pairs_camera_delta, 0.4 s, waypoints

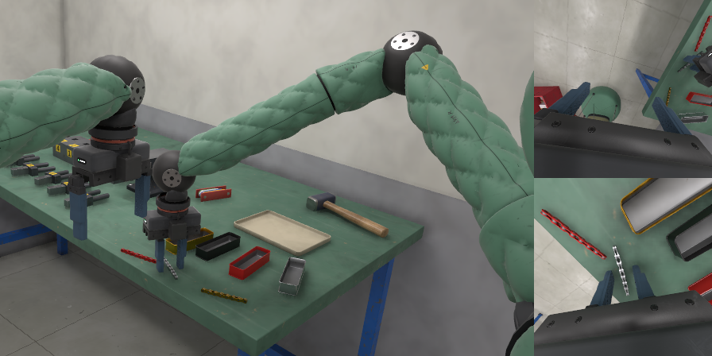R -208 184 1058, -10 94 31, 87 -6 48, 33. L -242 65 774, -11 94 31, 53 -21 82, 110. Camera 540, 11 -94 -31

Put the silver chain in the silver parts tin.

R: position x=+0 y=+1 z=+0 rotation rx=+0.0 ry=-0.5 rz=-0.2 grip=-33 | L: position x=+0 y=+0 z=+0 rotation rx=+0.1 ry=+0.0 rz=+0.0
